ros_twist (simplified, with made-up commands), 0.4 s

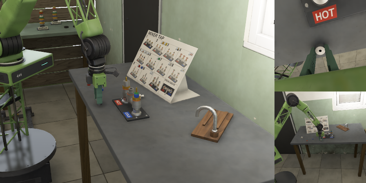R 754 -209 9, 0 0 -100, 71 -70 0, 26. Base. Camera 1435 -1300 616, -38 83 -40, 91 42 0

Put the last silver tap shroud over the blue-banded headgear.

twist: {linear: {x: 0.052, y: -0.005, z: 0.086}, angular: {x: -0.02, y: -0.01, z: 0.00}}
gripper: {position: 0.019}
cmd_vel: {linear: {x: 0.000, y: 0.000}, angular: {z: 0.000}}
